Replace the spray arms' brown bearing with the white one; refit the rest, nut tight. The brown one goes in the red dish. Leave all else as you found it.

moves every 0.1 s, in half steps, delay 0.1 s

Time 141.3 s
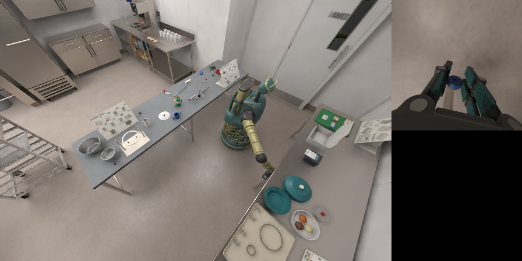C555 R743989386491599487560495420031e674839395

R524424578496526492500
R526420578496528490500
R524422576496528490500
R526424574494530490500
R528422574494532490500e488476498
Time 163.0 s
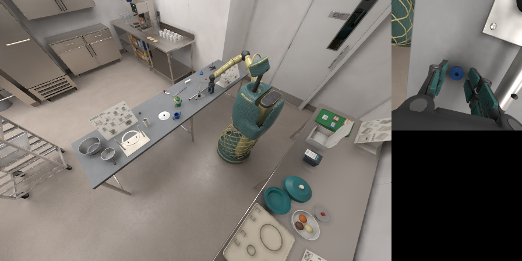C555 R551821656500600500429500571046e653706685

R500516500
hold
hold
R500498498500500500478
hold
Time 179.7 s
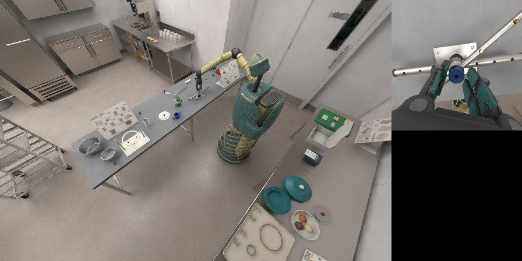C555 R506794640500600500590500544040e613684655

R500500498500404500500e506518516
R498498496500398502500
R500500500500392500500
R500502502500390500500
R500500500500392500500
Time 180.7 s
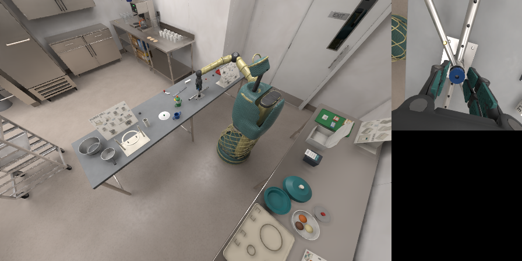C555 R506794640500600500425500566040e617703668

R498500498500396500500
R500500500500396500500
R500500500500396500500
R500500498500396500500
R500502500500396500500
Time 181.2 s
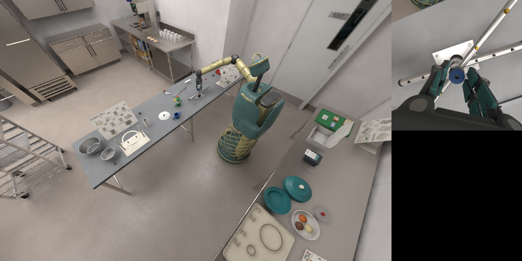C555 R506794640500600500403500474040e619711672

R500500500500396500500
R500500500500400500500
R500500498500430500500
R498498500502468500482
R498498500502500500500
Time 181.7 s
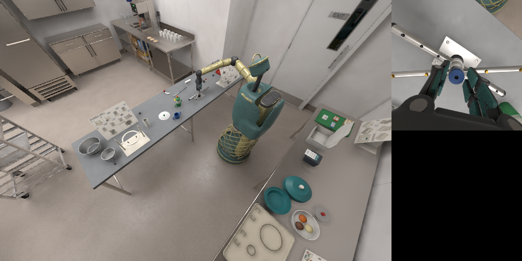C555 R506794640500600500452500412040e619717674

R500500498500522500500
R500500498500554500500
R500500498500586500500
R500502498500602500500
R500502498498606500500
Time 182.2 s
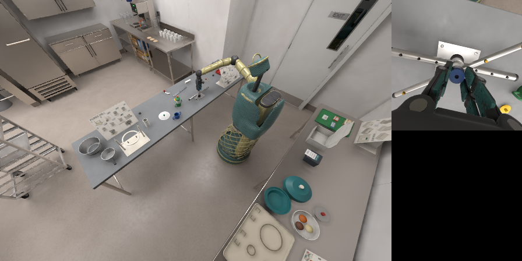C555 R505794640500600500417500444029e619714673

R500502498500604500500
R500502498500604500500
R500502498500604500500
R500502498500604500500
R500502498500606500500
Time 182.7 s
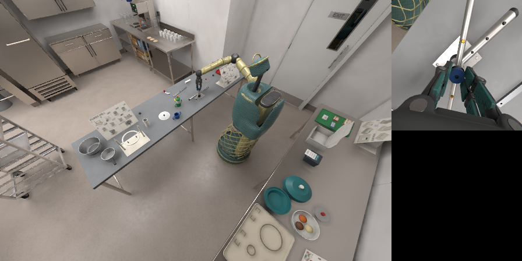C555 R506794640500600500408500538029e618707671

R500502498500604500500
R500502498500604500500
R500502498500606500500e494462478
R500502498500606500500
R500502498500606500500
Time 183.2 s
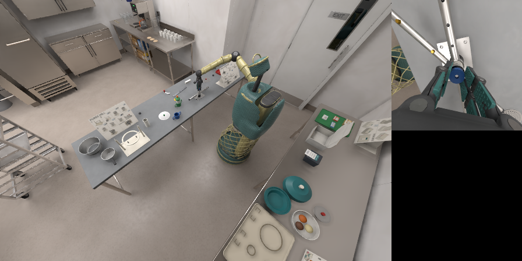C555 R506794640500600500481500598029e617699666

R500502498500610500500
R500502498500610500500
R500502498500610500500
R500502498500610500500e486456462
R500502498500608500500
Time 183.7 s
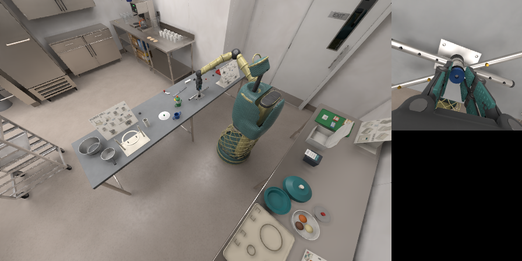C555 R506794640500600500575500566029e614688659

R500502498500608500500
R500502498500610500500
R500502498500610500500e480458450
R500502498500608500500
R502504498500610500500
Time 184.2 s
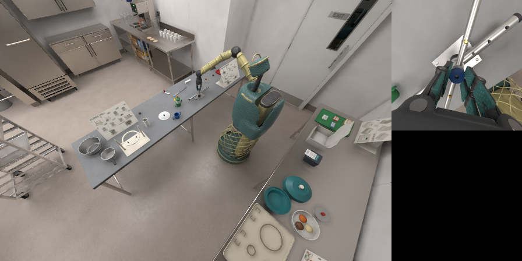C555 R505794640500600500595500470029e610677647

R502504500500610500500e474462438
R502504500500610498500
R502504500500594498500
R502504500500550498500
hold
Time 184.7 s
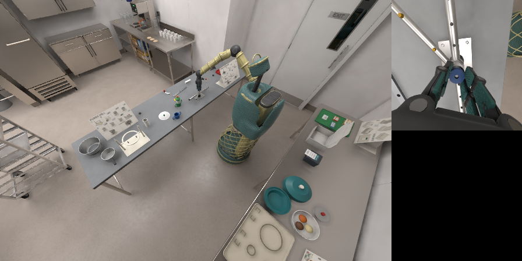C555 R505794640500600500532500405029e604668632

hold
R500500500500500500500
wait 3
R500500500500498500511
R500502500500494500500
R502502498500482498500
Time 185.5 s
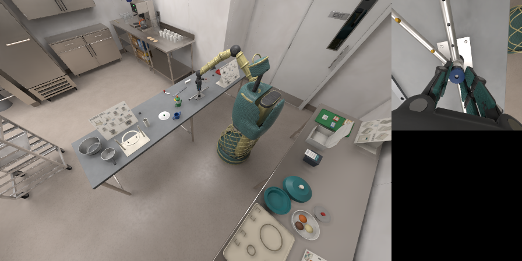C555 R505794640500600500530500405034e604667630

R502502498500448498500
R500500500500414500500
R500500502500400500500
R500500500500396500500
R500500498500396500500e522536552
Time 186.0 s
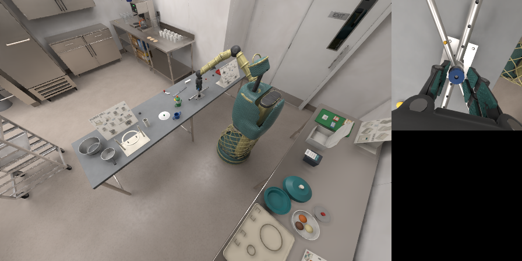C555 R506794640500600500577500436040e607672640

R500500498500396500500
R500500500498396500500
R500500500498398500500e516538542
R500500500500398500500
R498500498500398502500
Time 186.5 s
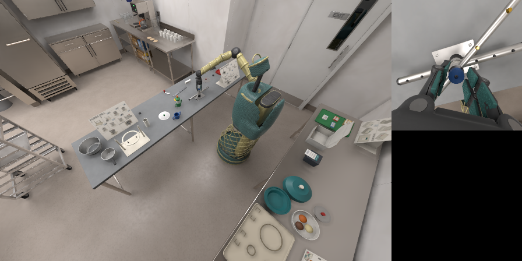C555 R506794640500600500596500529040e612683653

R500500498500396502500
R502502500500396500500
R500500500500398500500
R498500500500396500500
R500500500500396500500
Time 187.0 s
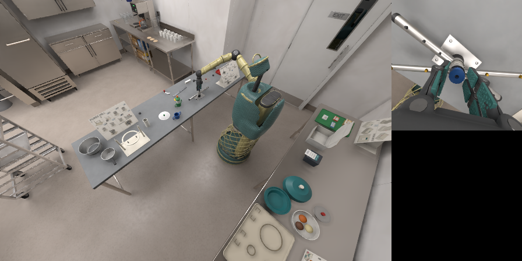C555 R506794640500600500530500595040e616694663

R500500500500398500500
R500500498500398500500e504528516
R500500498500396500500
R500500498500396500500
R500500500500396500500
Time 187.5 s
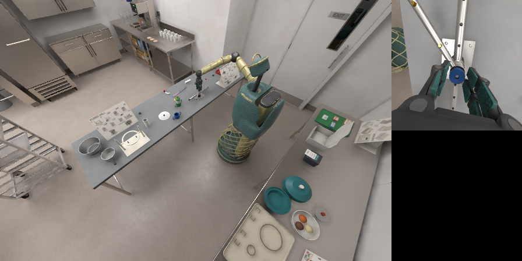C555 R506794640500600500437500578040e617703668

R500500500500398500500
R500500500500398500500
R500500500500398500500
R500500498500396500500
R500502498500396500500
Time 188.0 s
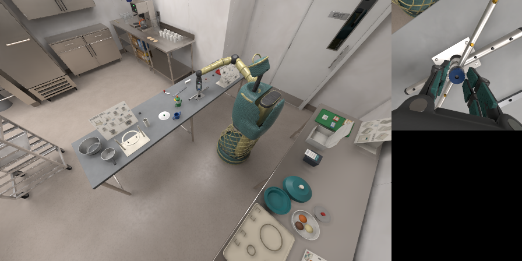C555 R506794640500600500400500492040e618711672

R500500500500396500500
R498500500500396502500
R500500500500404502500
R500498500502436500500
R500500498502472500483
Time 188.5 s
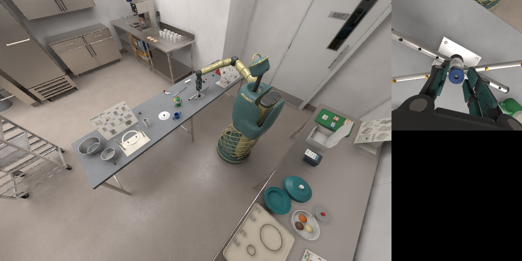C555 R506794640500600500450499413040e619718675

R500500498500502500500
R500500500500524500500
R500500498500558500500
R500500498500588500500
R500500498498602500500
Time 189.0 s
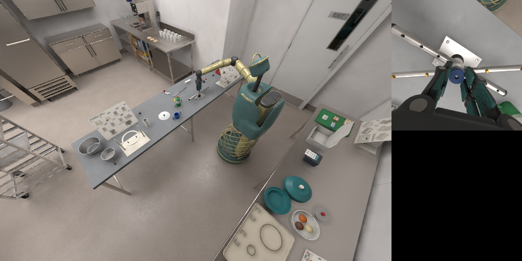C555 R506794640500600500442500419030e619717674

R500500498498606500500
R500500498500606500500
R500500498500604500500
R500500498500602500500
R500500498500604500500
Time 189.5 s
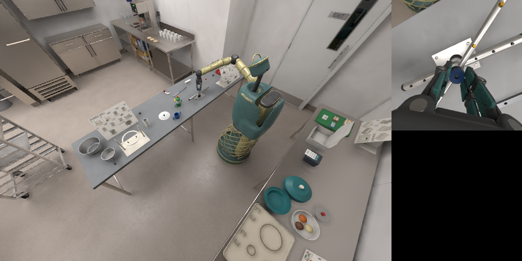C555 R506794640500600500400500503030e618710672

R500500498500606500500
R500500498500604500500
R500500498500604500500
R502500498500604500500
R502502498498604500500e494462478
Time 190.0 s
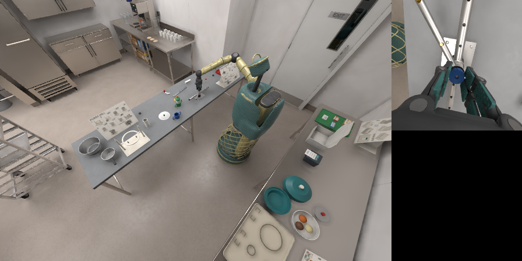C555 R505794640500600500447500585030e617702668

R502502498500604500500
R502502498500606500500
R500502498498608500500
R502502498500608500500
R502502498500608500500
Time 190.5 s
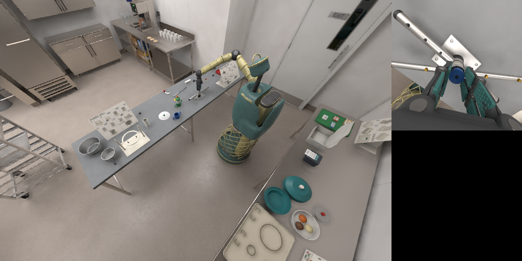C555 R505794640500600500543500590030e615692661

R502502498498610500500
R502502498498610500500
R502502498500610500500
R500502498500610498500e480456450
R500502498500610498500
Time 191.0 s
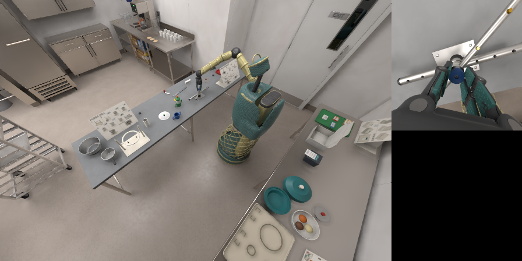C555 R505794640500600500600500509030e612682652

R500502498500610498500
R500502498500610498500
R502502498500610498500
R500502498500592498500
R500502498500550498500
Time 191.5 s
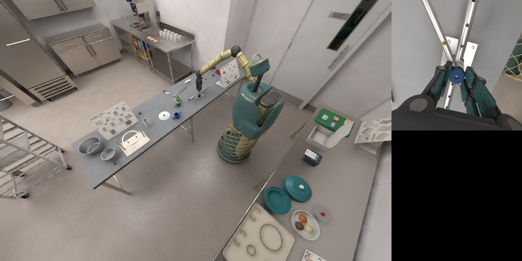C555 R506794640499600500558500418030e607671638

hold
hold
R500500500500500500500
hold
hold
hold
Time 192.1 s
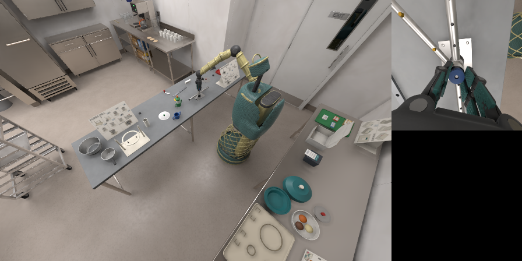C555 R505794640500600500538500407030e605669634

R500500500500498500510
R500500498500494500500
R500502498500482500500
R500502500500446500500
R500500500500410500500
R500500500500396500500
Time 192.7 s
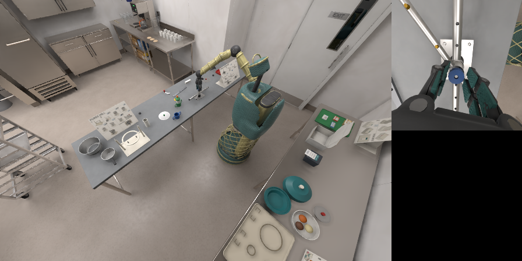C555 R505795639500600500556500417040e606671637

R500500500500392500500
R500500498500392500500
R500500500500394500500e516538544
R500500500500394500500
R498500498500394500500
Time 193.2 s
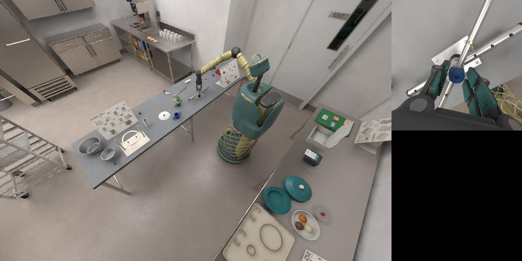C555 R506795640500600500600500503040e612682652

R500500498500392500500
R500500500500392500500
R500500500500394500500
R500502498500394500500
R500500498500392500500
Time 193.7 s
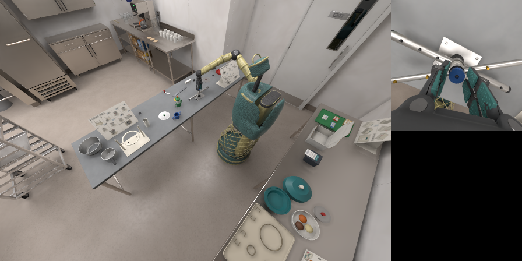C555 R506795640500600500550500586040e615693662

R500500500500392500500e508532520
R500500500500394500500
R500500500500394500500
R500500498500394500500
R500500498500396500500
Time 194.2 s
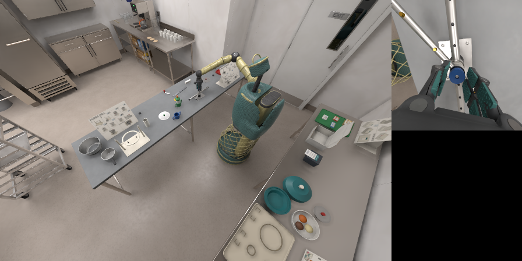C555 R506795640500600500453500588040e617702668

R500500500500398500500
R500500500500400500500
R500500500500428500500
R500500498500464500479
R500500498500496500500
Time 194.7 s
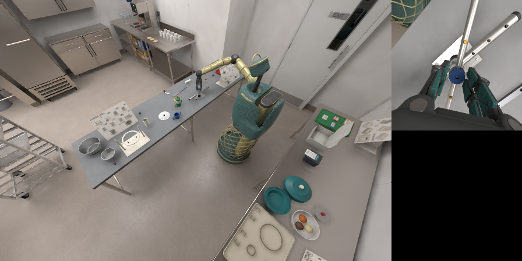C555 R506795640500600500402500520040e619710672

R500500498500518500500
R500500500500552498500
R500500500500584498500
R500500498500602500500
R502500498500604500500
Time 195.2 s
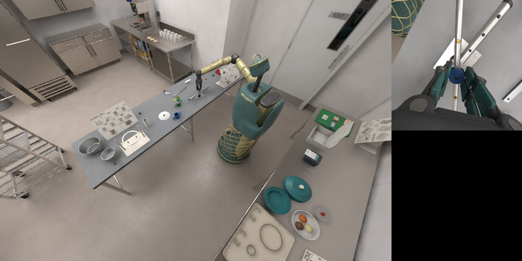C555 R505795640500600500413500550030e618708670

R502500498500604500500
R502502498500604500500
R502502498498604498500
R502502498498604498500
R502502498500606500500e490458474
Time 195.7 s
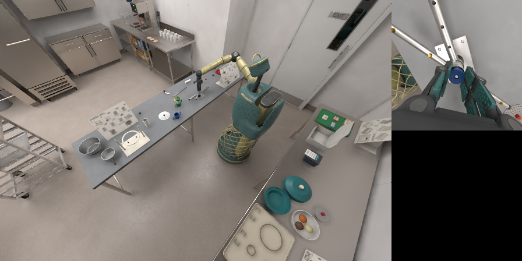C555 R505795640500600500493500600030e617699666

R502502498500606500500
R502502498498608500500
R502502498498610500500
R502502496500610498500
R500502496500610498500
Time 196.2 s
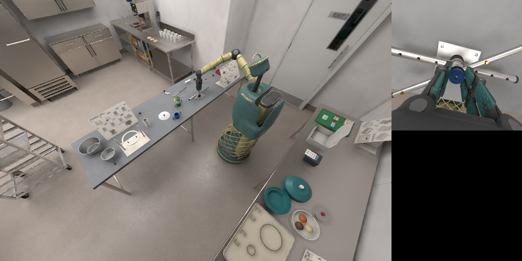C555 R505795640500600500581500558030e614689659

R500502496500604500500e484458456
R500502496500596500500
R500502498500586498500
R500502498500576498500
R500502498500568500500
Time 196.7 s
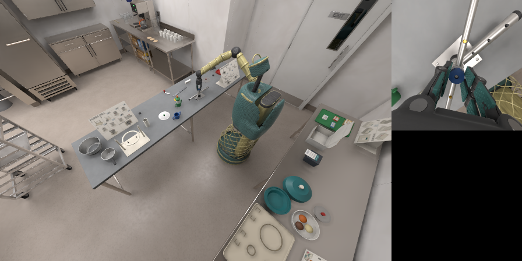C555 R505795640500600500595500470030e610679648

R500502496500556500500
R500500498500538500500
hold
R502500498500508500500
hold
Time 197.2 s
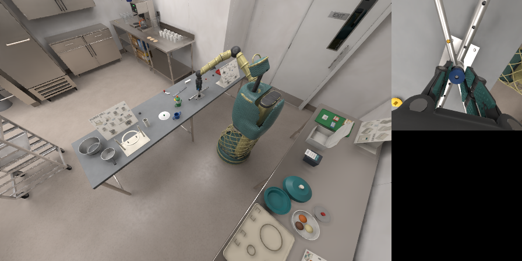C555 R505795640500600500576500435030e608675643

hold
R500500500500500500500
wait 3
R500500500500500500521
hold
hold
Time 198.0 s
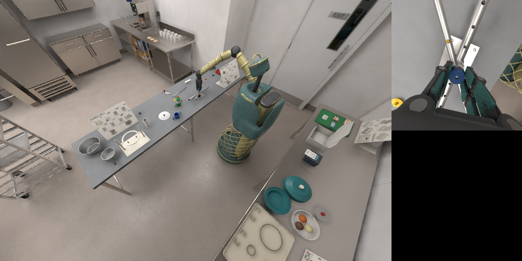C555 R505795640500600500575500434033e608675643

R500498498
R500492498
R500472500500502500500
R504448498502500502500
R512426494504492508503
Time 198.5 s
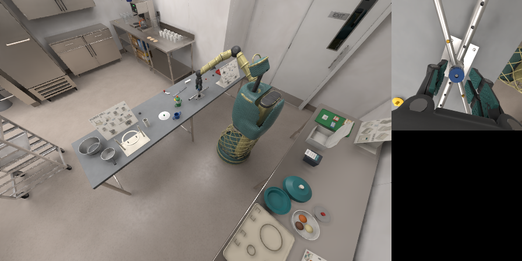C555 R505793640500600500575500434050e609674643

R524418488506486514506
R542420484510480520500
R558430476512476522500
R568440470514476520500
R572450468514478520504
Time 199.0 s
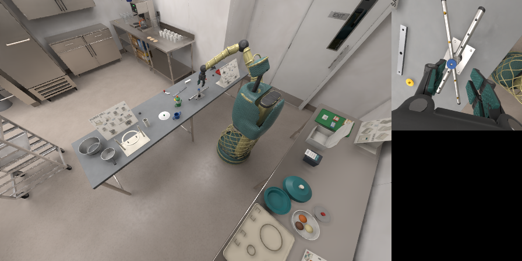C555 R514772636485599506583516446056e628657640

R574460466514478518500
R570468470512482514500
R556478476508488510500
R536486484504494506500
R516496492502498502500
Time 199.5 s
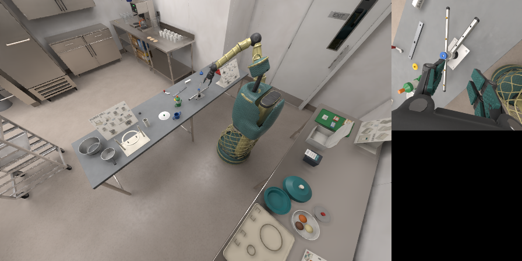C555 R533762628467594514586535464060e651641633

hold
R498500500500500498500
hold
hold
hold
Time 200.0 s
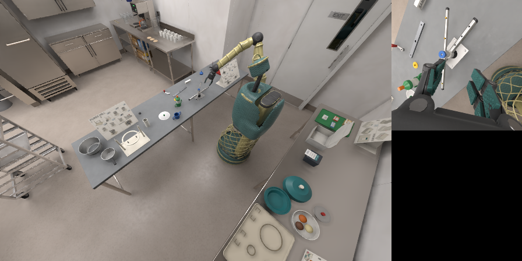C555 R535761627467593514587536466060e653640632

hold
hold
hold
hold
hold
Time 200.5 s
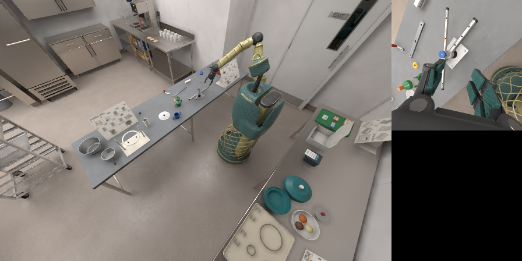C555 R535761627467593514587536465060e653640632

hold
hold
hold
hold
hold
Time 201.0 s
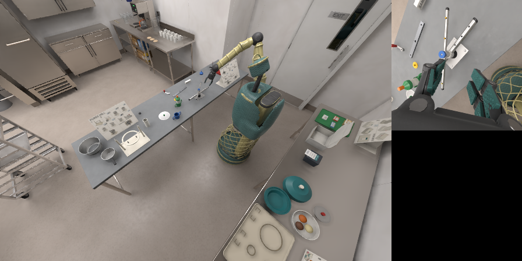C555 R535761627467593514587536465060e653640632

done
